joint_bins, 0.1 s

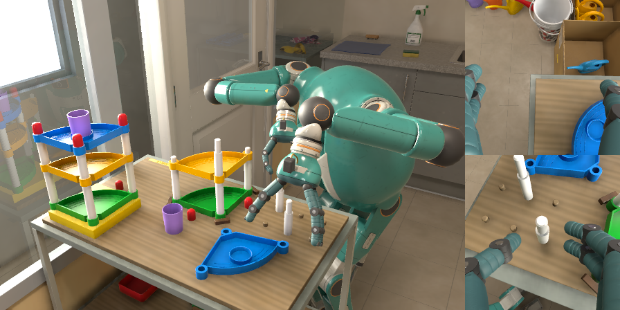R joints 107 27 -64 127 56 -81 156, 340 163 139, 36 56 -75, 84 -53 1, 48, tips 0 -33 146, 12 32 147, -12 32 146. L joints 77 102 -36 96 -103 86 -37, 538 539 241, 46 33 -82, 57 -82 0, 126, tips 0 75 145, 12 -74 147, -12 -74 147. Torso joints 427. Base. Camera 891 1166 759, -33 -83 -45, -93 38 -2

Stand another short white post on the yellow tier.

123 125 122 125 120 131 127 88 128 131 128 128 125 128 128 126 128 128 128 128 128 128 128 128 255 128 128 128 128 128 128 128 128 128 128 128 128 128
